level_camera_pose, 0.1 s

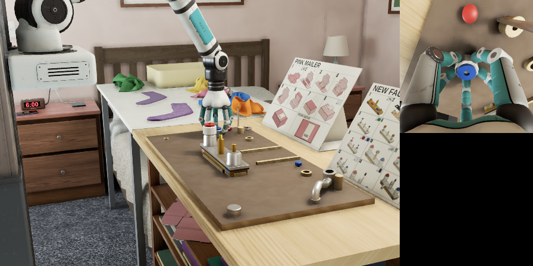R 51 420 1601, 0 100 0, 3 0 -100, 39, tips 0 -28 146, 26 -9 146, 17 22 146, -15 21 146, -25 -8 147. Base. Camera 457, -1 26 97, 100 2 0
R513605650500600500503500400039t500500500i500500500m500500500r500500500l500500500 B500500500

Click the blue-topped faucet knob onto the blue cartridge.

R513605650500600500503500400021t500530481i460514469m475467470r524467470l540513469
